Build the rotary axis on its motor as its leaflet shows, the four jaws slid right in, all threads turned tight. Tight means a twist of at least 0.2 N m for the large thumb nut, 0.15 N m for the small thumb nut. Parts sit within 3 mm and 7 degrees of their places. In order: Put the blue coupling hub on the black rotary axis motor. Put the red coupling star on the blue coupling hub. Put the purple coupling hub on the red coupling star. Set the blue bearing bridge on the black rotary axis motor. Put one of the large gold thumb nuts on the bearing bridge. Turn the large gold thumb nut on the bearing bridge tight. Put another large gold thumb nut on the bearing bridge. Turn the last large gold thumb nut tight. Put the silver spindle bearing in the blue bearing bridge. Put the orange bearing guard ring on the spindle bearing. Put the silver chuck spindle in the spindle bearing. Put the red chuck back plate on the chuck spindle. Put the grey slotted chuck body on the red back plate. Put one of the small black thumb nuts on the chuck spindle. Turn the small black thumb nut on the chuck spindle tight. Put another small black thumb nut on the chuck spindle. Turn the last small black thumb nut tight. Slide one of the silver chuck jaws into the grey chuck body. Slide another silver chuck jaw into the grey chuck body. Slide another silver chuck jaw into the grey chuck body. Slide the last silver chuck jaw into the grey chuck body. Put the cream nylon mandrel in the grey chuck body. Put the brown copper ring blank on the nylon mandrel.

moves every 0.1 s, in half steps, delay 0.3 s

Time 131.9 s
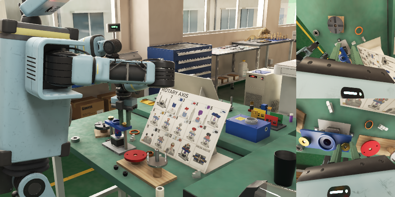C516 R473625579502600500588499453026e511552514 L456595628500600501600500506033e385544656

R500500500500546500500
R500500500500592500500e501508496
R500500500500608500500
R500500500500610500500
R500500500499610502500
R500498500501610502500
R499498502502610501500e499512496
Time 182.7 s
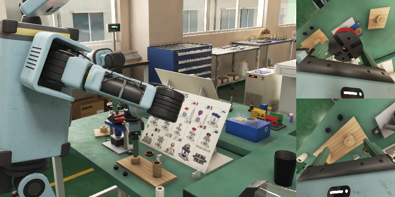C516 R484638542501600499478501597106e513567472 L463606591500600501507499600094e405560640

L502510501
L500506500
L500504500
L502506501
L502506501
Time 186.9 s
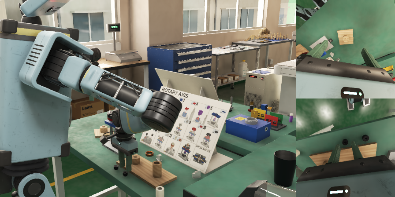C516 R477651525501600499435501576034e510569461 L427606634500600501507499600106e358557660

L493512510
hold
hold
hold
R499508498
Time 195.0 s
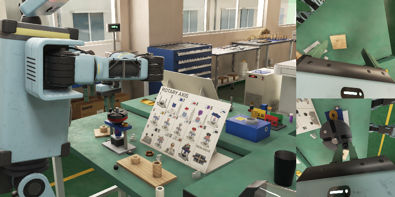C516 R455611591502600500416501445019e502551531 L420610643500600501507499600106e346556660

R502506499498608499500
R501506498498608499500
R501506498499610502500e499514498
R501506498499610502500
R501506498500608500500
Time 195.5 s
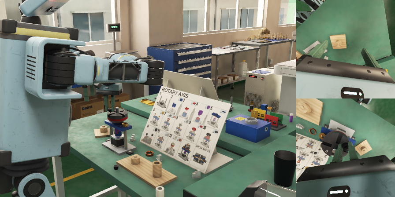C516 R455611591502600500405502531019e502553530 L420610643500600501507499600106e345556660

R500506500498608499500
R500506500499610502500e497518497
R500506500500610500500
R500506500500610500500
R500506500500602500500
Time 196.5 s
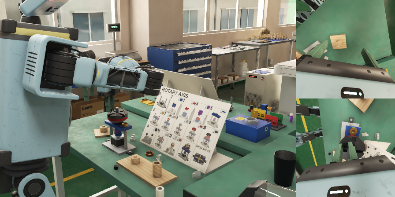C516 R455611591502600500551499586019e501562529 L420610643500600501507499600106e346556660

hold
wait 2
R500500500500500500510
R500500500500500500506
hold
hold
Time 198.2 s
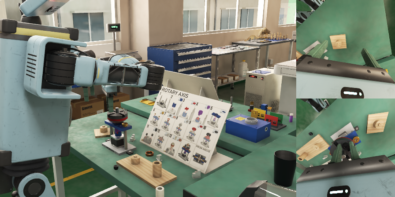C516 R455611591501600500446501584025e502556530 L420610643500600501507499600106e346556660

R498500499500390500500
R500500500500390500500
R500502500500390500500
R500500500500390500500e501484502
R500500500500388500500
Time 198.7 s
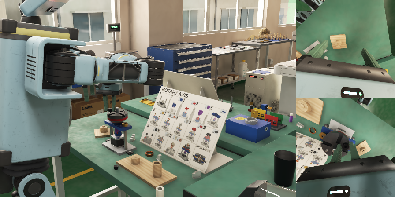C516 R455611591501600500400501498025e502553530 L420610643500600501507499600106e345556660

R500500500500388500500
R500500500500390500500
R500500500500390500500e501486502
R500500500500390500500
R500500500500390500500
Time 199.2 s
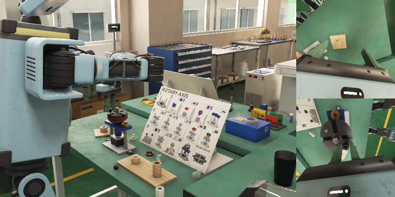C516 R455611591501600499450500414025e503550531 L420610643500600501507499600106e345556660

R500500500502390501500
R500500500502390501500e500488500
R500500500500390500500
R500498500500388500500
R500502500499388502500
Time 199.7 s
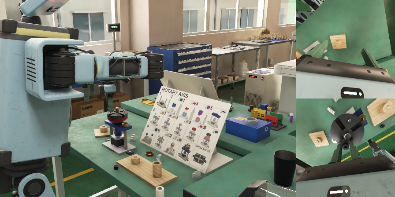C516 R455611591501600500547499412025e503547531 L420610643500600501507499600106e345556660

R500500500500390500500e500490500
R500500500500390500500
R500500500502390501500
R500502500501406502500
R500500500500448500500
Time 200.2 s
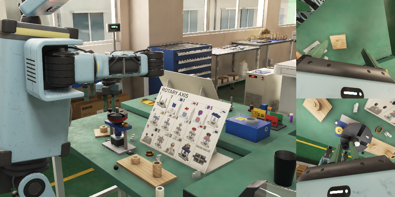C516 R455611591502600499600498495025e502545532 L420610643500600501507499600106e345556660

hold
hold
R500500500500500500487
hold
hold
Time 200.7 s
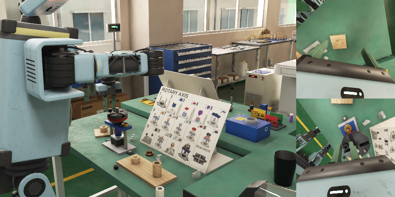C516 R455611591502600499588499547025e502545532 L420610643500600501507499600106e345556660

hold
hold
R500500500500500500492
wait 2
R500500500500546500500e502496501
R500500500500592500500
R500500500500610500500
R500500500500610500500
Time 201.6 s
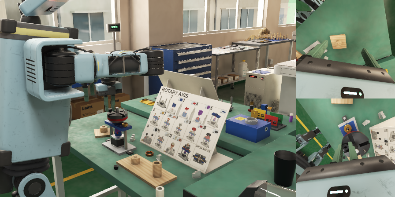C516 R455611591502600499590499544019e502545532 L420610643500600501507499600106e345556660

R500500500500610500500e501504498
R500500500498610499500
R500500500498612499500
R500500500500612500500
R500500500500610500500e501504498
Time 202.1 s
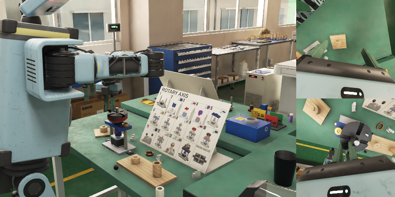C516 R455611591501600500585499447019e503547531 L420610643500600501507499600106e345556660

R500500500498610499500
R500500500498610499500
R500500500500612500500
R500500500500612500500
R500500500498610499500e500506500
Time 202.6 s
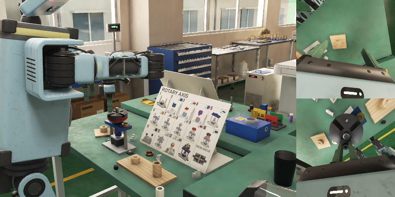C516 R455611591502600499499500400019e503549531 L420610643500600501507499600106e345556660

R500500500498610499500
R500500500500610500500
R500500500500612500500
R500500500500612500500e499508498
R502500501500610500500
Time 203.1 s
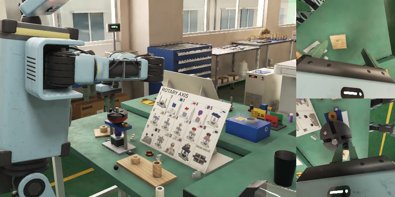C516 R455611591502600499414501449019e502552531 L420610643500600501507499600106e346556660

R502500501500610500500
R502500501500612500500
R502500501500612500500e501512498
R502500501500610500500
R502500501500610500500
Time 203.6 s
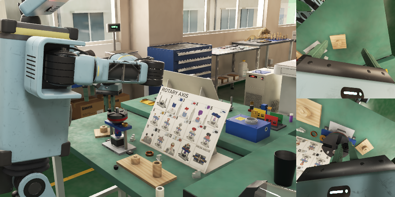C516 R455611591502600499412502547019e502556530 L420610643500600501507499600106e345556660

R502500501500612500500
R502500501500612500500e497512497
R502500501500610500500
R502500501500602500500
R502500499500566500500
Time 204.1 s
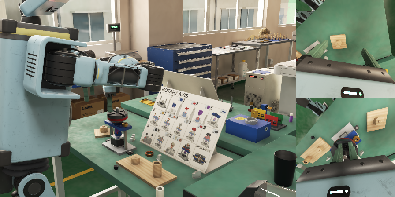C516 R455611591501600499496501600019e501560529 L420610643500600501507499600106e345556660

hold
hold
R502500501498500499500
hold
hold
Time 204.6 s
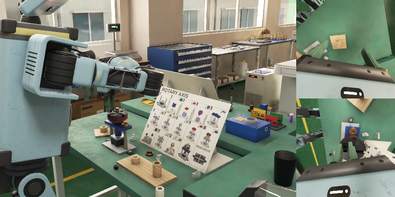C516 R455611591501600500552500585019e501562529 L420610643500600501507499600106e345556660

R502500499500498500510
R502500499500498500506
R500500500500492500500
R498500499500454500500
R498500499500412500500e505480504
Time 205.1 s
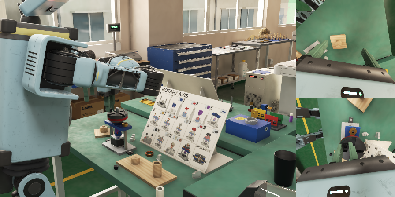C516 R455611591501600499553500585029e501562529 L420610643500600501507499600106e346556660

R498500499500392500500
R500498500500390500500
R500498500500390500500
R500500500500388500500e504480501
R500502500500388500500
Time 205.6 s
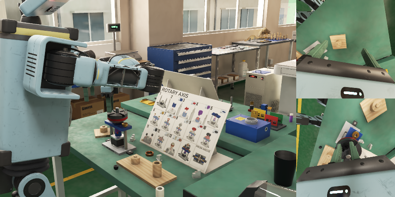C516 R455611591501600499492501600025e502558530 L420610643500600501507499600106e346556660

R500500500502390501500
R498500499499390502500
R500500500500390500500e501482502 L500500500
R500500500500390500500
R500498500500388500500
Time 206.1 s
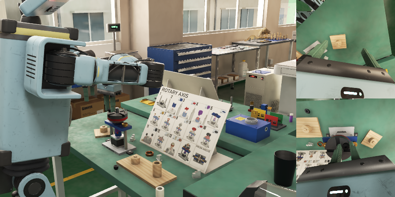C516 R455611591501600500411501545025e502555530 L420610643500600501507499600106e345556660

R500500500500388500500
R500500500502390501500e501486502
R500500500500390500500
R500500500500388500500
R500500500500388500500
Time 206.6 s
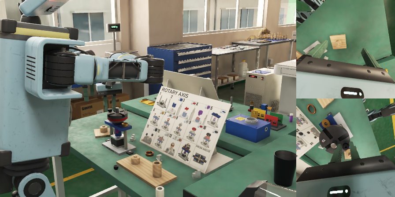C516 R455611591502600499411501455025e502552530 L420610643500600501507499600106e345556660

R500500500500390500500e502488501
R500500500500390500500
R500500500502390501500
R500500500502390501500
R500500500500390500500e499486502
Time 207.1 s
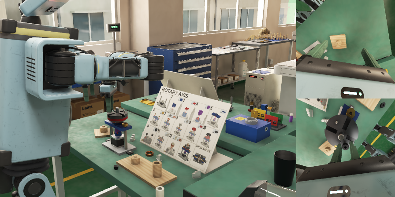C516 R455611591502600499502499400025e503548531 L420610643500600501507499600106e345556660

R500500500500388500500
R500498500500388500500
R498500499499390502500
R500500500500390500500e499490502
R500500500502388501500
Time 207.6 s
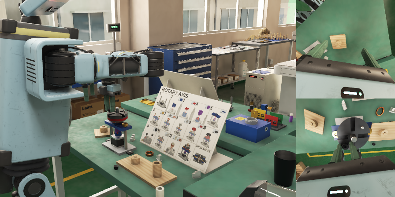C516 R455611591502600500587498451025e503546531 L420610643500600501507499600106e345556660

R500500500502396501500
R500500500500436500500
R500500500500476500500
hold
R500500500500500500487
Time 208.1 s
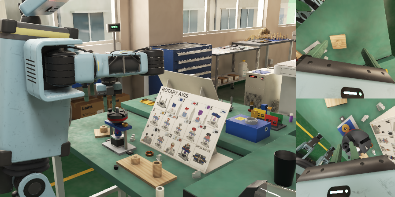C516 R455611591501600500590499543025e503545531 L420610643500600501507499600106e345556660

hold
hold
hold
hold
R500500500500500500493
